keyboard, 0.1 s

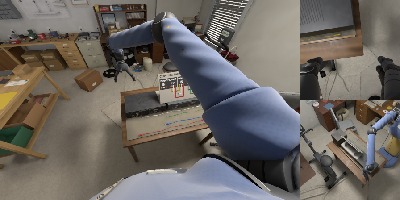R -247 605 805, 0 100 0, -100 0 -2, 152, tips 0 -92 176, 15 91 178, -15 91 178. Base. Camera 809, 0 75 66, 100 0 0

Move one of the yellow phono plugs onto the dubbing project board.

> d2 f2 q2
